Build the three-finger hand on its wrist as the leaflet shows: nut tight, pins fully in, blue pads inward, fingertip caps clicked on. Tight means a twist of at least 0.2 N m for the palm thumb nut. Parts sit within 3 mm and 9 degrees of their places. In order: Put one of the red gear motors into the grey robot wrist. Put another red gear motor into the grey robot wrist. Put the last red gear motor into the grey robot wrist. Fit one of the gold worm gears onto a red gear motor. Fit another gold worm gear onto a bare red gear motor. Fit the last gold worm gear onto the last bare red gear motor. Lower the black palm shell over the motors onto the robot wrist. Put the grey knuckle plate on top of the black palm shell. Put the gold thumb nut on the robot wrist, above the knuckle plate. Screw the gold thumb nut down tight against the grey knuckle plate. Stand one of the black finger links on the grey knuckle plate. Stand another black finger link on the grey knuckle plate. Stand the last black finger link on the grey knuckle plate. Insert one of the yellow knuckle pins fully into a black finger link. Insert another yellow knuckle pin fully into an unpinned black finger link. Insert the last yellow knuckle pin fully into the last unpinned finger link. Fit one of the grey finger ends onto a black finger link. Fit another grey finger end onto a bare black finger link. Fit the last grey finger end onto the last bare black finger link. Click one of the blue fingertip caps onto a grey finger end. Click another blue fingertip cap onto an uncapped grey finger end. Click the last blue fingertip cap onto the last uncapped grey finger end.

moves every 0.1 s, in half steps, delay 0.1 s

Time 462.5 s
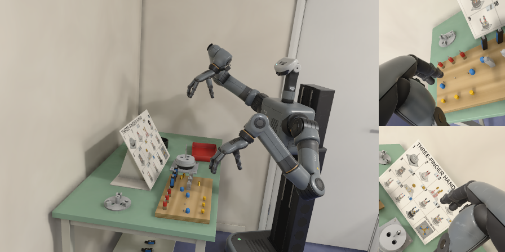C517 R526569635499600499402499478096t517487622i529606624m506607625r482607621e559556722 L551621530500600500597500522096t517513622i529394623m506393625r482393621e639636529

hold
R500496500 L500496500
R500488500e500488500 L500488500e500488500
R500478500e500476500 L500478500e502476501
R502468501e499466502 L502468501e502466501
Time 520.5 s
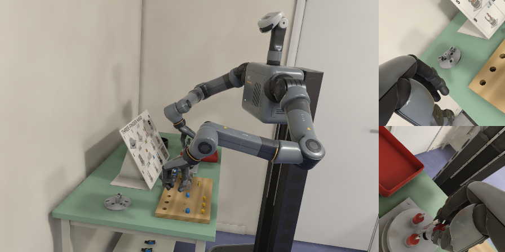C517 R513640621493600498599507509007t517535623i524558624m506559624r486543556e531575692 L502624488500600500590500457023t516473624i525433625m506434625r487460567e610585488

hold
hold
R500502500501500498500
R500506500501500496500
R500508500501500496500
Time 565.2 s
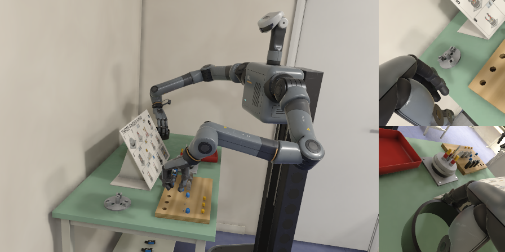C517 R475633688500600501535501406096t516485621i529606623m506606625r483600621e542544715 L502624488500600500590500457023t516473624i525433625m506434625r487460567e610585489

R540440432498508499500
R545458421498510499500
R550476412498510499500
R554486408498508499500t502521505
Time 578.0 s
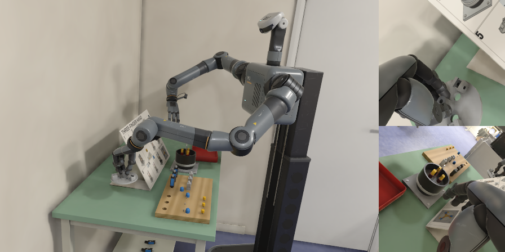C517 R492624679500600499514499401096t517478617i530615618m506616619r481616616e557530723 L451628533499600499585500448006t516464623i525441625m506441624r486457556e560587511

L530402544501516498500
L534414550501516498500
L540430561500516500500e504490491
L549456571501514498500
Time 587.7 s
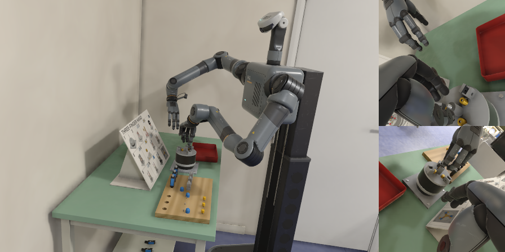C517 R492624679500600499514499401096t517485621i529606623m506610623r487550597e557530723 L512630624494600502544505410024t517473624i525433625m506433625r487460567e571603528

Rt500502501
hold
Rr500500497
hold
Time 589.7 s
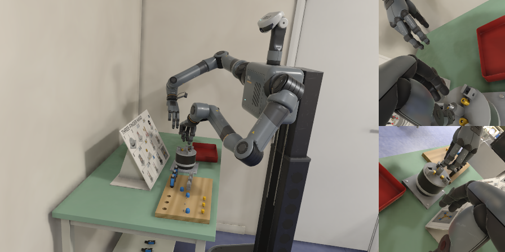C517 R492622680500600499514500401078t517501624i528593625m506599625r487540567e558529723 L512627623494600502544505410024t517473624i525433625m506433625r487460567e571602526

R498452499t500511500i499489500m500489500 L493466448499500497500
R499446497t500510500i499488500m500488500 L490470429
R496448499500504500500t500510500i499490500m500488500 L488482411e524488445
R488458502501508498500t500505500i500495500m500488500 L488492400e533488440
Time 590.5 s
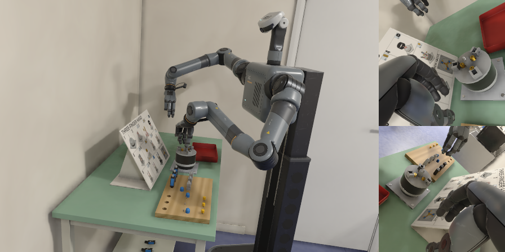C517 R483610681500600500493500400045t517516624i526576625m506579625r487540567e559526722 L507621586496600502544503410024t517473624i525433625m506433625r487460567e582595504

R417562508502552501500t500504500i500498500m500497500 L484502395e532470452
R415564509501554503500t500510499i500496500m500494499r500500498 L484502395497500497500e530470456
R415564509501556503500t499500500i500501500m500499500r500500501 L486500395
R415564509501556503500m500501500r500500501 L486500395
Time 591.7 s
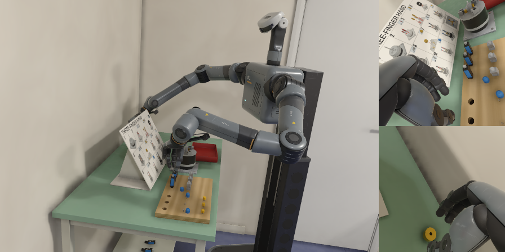C517 R433648685501600500408501462041t516518623i526576625m506576624r487540567e529552702 L498622520499600501543501410024t517473624i525433625m506433625r487460567e594579486

R486508503 L494514455
L499512476
R499502502 L499506491
hold
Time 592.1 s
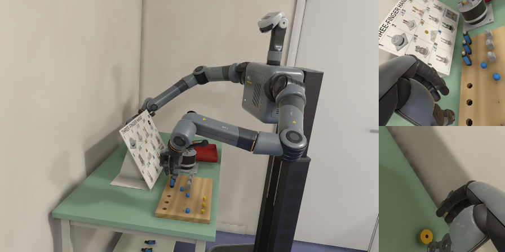C517 R431649686500600500406500466041t516518623i526576625m506576624r487540567e528553700 L497624513499600500543500410024t517473624i525433625m506433625r487460567e594578486

L500500500
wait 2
R502508501
R500516500
R500530500
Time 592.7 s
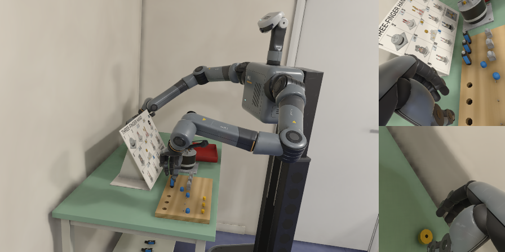C517 R431650686500600500406500465041t516518623i526576625m506576624r487540567e528554700 L497624513499600500543500410024t517473624i525433625m506433625r487460567e594578486

R498540499
R500546500
R500540500
R500530500500502500500
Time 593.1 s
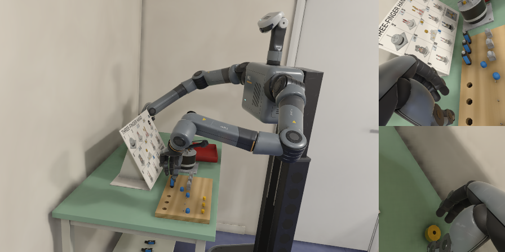C517 R431659686500600500406500465041t516518623i526576625m506576624r487540567e527562696 L497624513499600500543500410024t517473624i525433625m506433625r487460567e594578486

R500518500
R500508500500500500500
hold
hold
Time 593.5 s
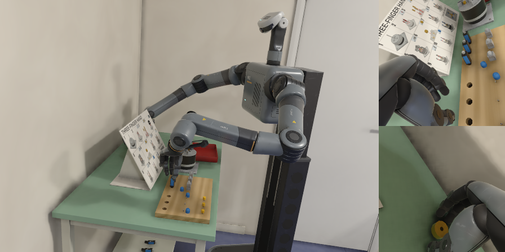C517 R431662685500600500406500466041t516518623i526576625m506576624r487540567e527565694 L497624513499600500543500410024t517473624i525433625m506433625r487460567e594578486

hold
Rt501505500i500495500m500495500
hold
Rt500505500m500495500 L500500500
Rt500504500i500496500m500495500
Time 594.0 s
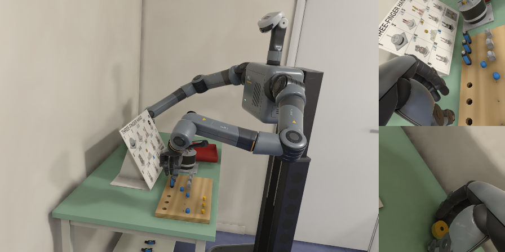C517 R431662686500600500406500466033t517522623i526572625m506572624r487540567e527565694 L497624513499600500543500410024t517473624i525433625m506433625r487460567e594578486

Rt500504500i500496500m500495500
Rt500504500i500496500m500495500
Rt500504500i500496500m500495500
Rt500504500i500496500m500495500
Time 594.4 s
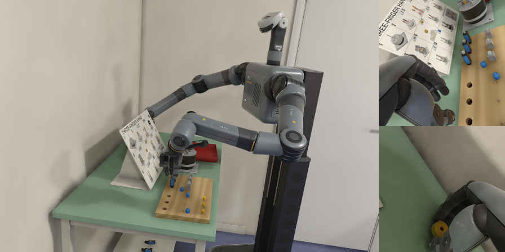C517 R431662686500600500406500466024t517526624i525567625m506566625r487540567e527565694 L497624513499600500543500410024t517473624i525433625m506433625r487460567e594578486

Rt500501500i500496500m500499500
Rt500499500i500495500m500501500
Rt500502499i500499500m500498499
Rt501512497i500496499m500493498r500500499
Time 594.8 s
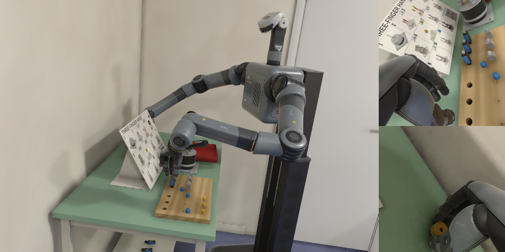C517 R431662686500600500406500466021t517526624i525563625m506565625r487540567e527565694 L497624513499600500543500410024t517473624i525433625m506433625r487460567e594578486

Rt502520494i500494497m500490496r500500497
Ri499493497
Rm500490496r500500497
Rr500500497
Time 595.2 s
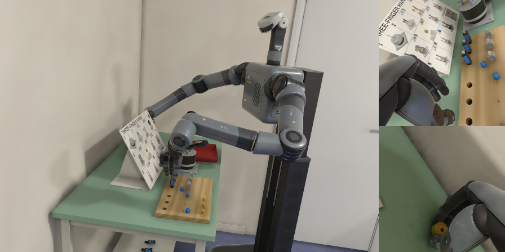C517 R431662686500600500406500466017t517530623i525562624m506564625r487540564e527565694 L497624513499600500543500410024t517473624i525433625m506433625r487460567e594578486

Rt501517495r500500497
Rr500500497
hold
R500496500r500501497
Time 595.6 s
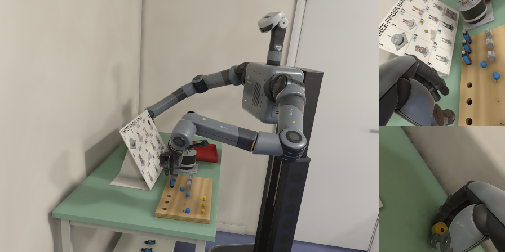C517 R431662686500600500406500466017t517529623i525562624m506564625r487540560e527565694 L497624513499600500543500410024t517473624i525433625m506433625r487460567e594578486

R500490500
R499478502
R500466500r500501499
R500454500e500454522
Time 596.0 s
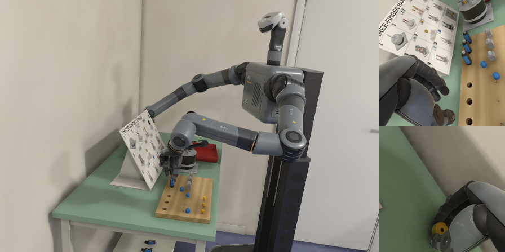C517 R431659686500600500406500466017t517530623i525562624m506564625r487541558e527561696 L497624513499600500543500410024t517473624i525433625m506433625r487460567e594578486

R500446500
R502440501t502518495m500489496r500501499
R503440499t501517495m500490496
R500440500
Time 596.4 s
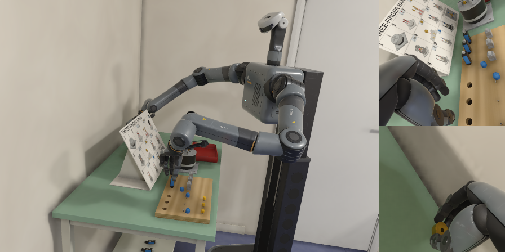C517 R431647686500600500406500466017t517530623i525562624m506564625r486543557e528550702 L497624513499600500543500410024t517473624i525433625m506433625r487460567e594578486

R500442500
R500442500
R500440500t502517495e511462515
R501438498e510462513
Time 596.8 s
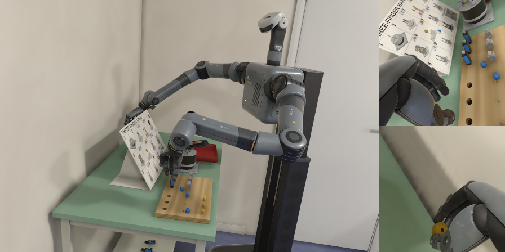C517 R431635686500600500406500466017t517530623i525562624m506564625r486543556e531542705 L497624513499600500543500410024t517473624i525433625m506433625r487460567e594579485

R501440498e514466512
R500440500e513470512
R500442500e513470510
R498440499
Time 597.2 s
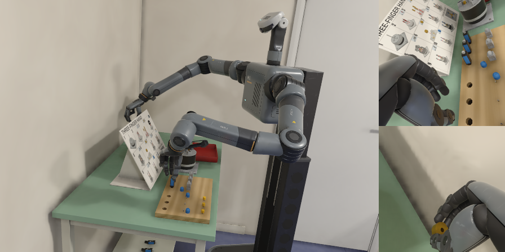C517 R431622686500600500406500466017t517530623i525562624m506564625r486543556e533535708 L497624513499600500543500410024t517473624i525433625m506433625r487460567e594579485

R498440499
R500440500
R499438497
R499440502
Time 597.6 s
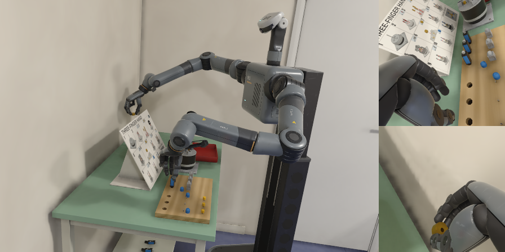C517 R430609686500600500406500466017t517530623i525562624m506564625r486543556e536530710 L497624513499600500543500410024t517473624i525433625m506433625r487460567e594579485

R498440499
R501442498500498500500
R504444495500496500500
R513452490500486500500
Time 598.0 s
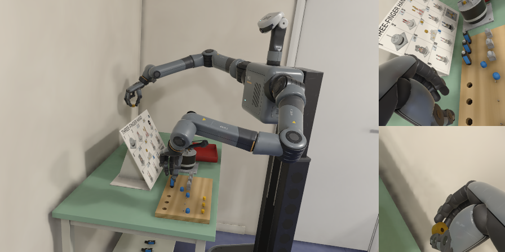C517 R430597685500600500406500465017t517530623i525562624m506564625r486543556e539527711 L497624513499600500543500410024t517473624i525433625m506433625r487460567e594579485

R527466481500472500500
R542480470499458502500
R558496457500444500500t502519494i499493498m500488495e519492512
R567506451500434500500t502522493i499491498m500487494e513496510
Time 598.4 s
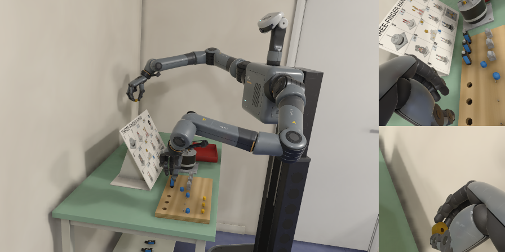C517 R437590680499600500417499444017t517530623i525562624m506564625r486543556e543525714 L497624513499600500543500410024t517473624i525433625m506433625r487460567e594578485

R571508447498428499500t503524491i499490497m500486493e509500506
R574512445498426499500
R572512443500426500500
R574512445500426500500
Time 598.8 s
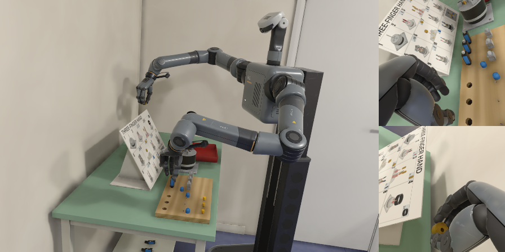C517 R453592669498600500457499410016t517530623i525562624m506564624r486543556e544525715 L497624513499600500543500410024t517473624i525433625m506433625r487460567e594578486

R574512445498426499500
R574512445498426499500
R574512444500426500500
R574512445500426500500e479506487
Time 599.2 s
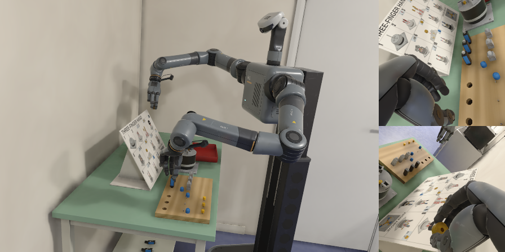C517 R468595657496600499510499401016t517530623i525562624m506564624r486543556e542527714 L497624513499600500543500410024t517473624i525433625m506433625r487460567e594578486

R574512444499426497500e476506484
R574512444501426498500e471506480
R574514445500426500500e470506477
R574514445500426500500e472510478
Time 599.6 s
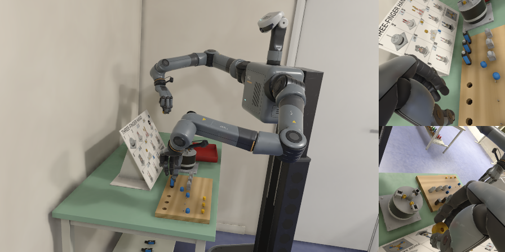C517 R484597646497600497561500421016t517530623i525562624m506564624r486543556e537528711 L497624513499600500543500410024t517473624i525433625m506433625r487460567e594578486

R574512445500426500500e467514474
R568520450500426500500e463516468
R561530455498428499500
R552546461499428497500
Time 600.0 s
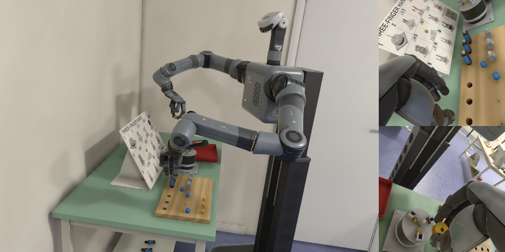C517 R499601635498600496593501464016t517530623i525562624m506564624r486543556e530532704 L497624513499600500543500410024t517473624i525433625m506433625r487460567e594578486

R544560466501428498500
R537572472500432500500
R530574478499438502500e468538455
R524568484500450500500e474532457
